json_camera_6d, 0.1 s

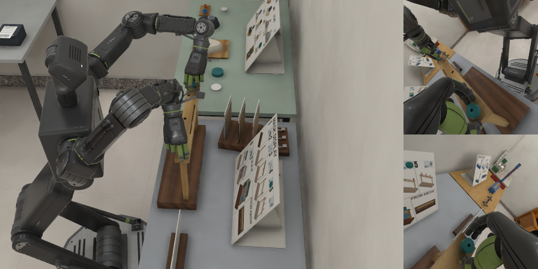R -68 59 1663, 4 71 71, 17 69 -70, 38, tips 15 20 124, 24 73 125, 6 73 125, -10 40 66, -22 39 60. L -34 -202 1924, 4 70 71, 36 -68 64, 38, tips 15 -20 124, 24 -73 125, 6 -73 125, -10 -41 66, -21 -39 60. Base. Camera 1508, -4 -71 -71
{"right": {"position": [-0.068, 0.059, 1.663], "rotation": [0.984, -0.149, 0.097, 0.174, 0.691, -0.702], "gripper": 0.038, "thumb": [0.015, 0.020, 0.124], "index": [0.024, 0.073, 0.125], "middle": [0.006, 0.073, 0.125], "ring": [-0.010, 0.040, 0.066], "little": [-0.022, 0.039, 0.060]}, "left": {"position": [-0.034, -0.202, 1.924], "rotation": [-0.931, -0.236, 0.280, 0.364, -0.675, 0.642], "gripper": 0.038, "thumb": [0.015, -0.020, 0.124], "index": [0.024, -0.073, 0.125], "middle": [0.006, -0.073, 0.125], "ring": [-0.010, -0.041, 0.066], "little": [-0.021, -0.039, 0.060]}, "base": [0.000, 0.000, 0.000]}

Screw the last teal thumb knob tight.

{"right": {"position": [-0.068, 0.058, 1.663], "rotation": [0.782, -0.460, 0.421, 0.622, 0.536, -0.571], "gripper": 0.038, "thumb": [0.015, 0.020, 0.124], "index": [0.024, 0.073, 0.125], "middle": [0.006, 0.073, 0.125], "ring": [-0.010, 0.040, 0.066], "little": [-0.022, 0.039, 0.059]}, "left": {"position": [-0.035, -0.202, 1.923], "rotation": [-0.992, 0.114, -0.061, -0.124, -0.701, 0.702], "gripper": 0.038, "thumb": [0.015, -0.020, 0.124], "index": [0.024, -0.074, 0.125], "middle": [0.006, -0.074, 0.125], "ring": [-0.010, -0.041, 0.066], "little": [-0.021, -0.039, 0.059]}, "base": [0.000, 0.000, 0.000]}
